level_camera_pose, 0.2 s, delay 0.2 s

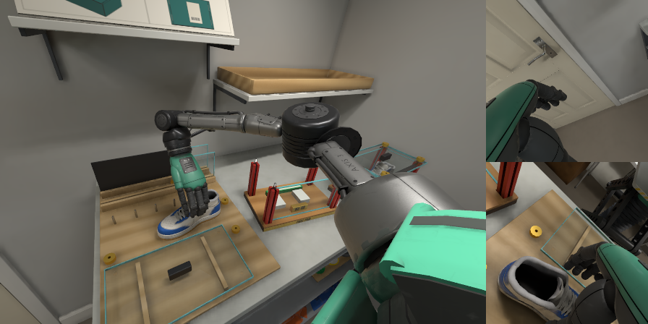R -103 396 429, -9 99 11, 60 14 -79, 73, tips 15 3 125, 21 91 126, 4 91 125, -12 92 122, -27 93 108. L -469 121 8, 0 100 0, 66 0 -75, 96, tips 15 12 123, 21 -106 124, 4 -106 125, -13 -107 122, -28 -104 102. Base. Head -42 26. Camera 492, 5 52 85, 100 -9 0
R474599357491599511560514421073t500500500i500500500m500500500r500500500l500500500 L383530252500600500566500425096t500500500i500500500m500500500r500500500l500500500 B500500500 E500500

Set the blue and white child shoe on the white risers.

R474610357491599511560514421074
